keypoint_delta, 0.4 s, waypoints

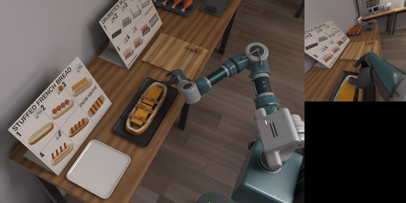R 93 1097 910, -68 63 37, 47 0 88, 20, tips 15 22 124, 15 71 125, 7 44 74, -10 40 66, -22 39 59. Base. Camera 1212, 2 82 58, 100 -3 0

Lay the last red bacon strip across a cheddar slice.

R585492622513515495508515488t500500500i500499500m500500500r500500500l501500499 B500500500
